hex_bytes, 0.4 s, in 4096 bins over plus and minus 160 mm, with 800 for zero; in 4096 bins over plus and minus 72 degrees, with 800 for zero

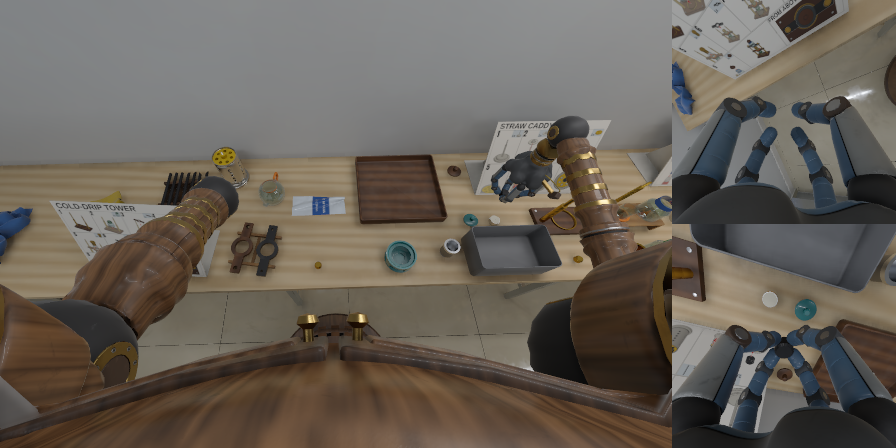R 601 779 515, 0 100 0, -88 0 48, 20, tips 0 -19 177, 20 0 178, 0 20 177, -20 0 177. L -618 738 93, -32 87 36, 92 20 35, 38, tips 0 29 179, 29 0 179, 0 -29 179, -29 0 179. Base. Camera 951, 0 89 45, 100 0 0

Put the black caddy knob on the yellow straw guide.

800800800800800800F9C800800800800800800800800800800800800800800800800800800CE580080080080080080080080080080080080082ECB3805
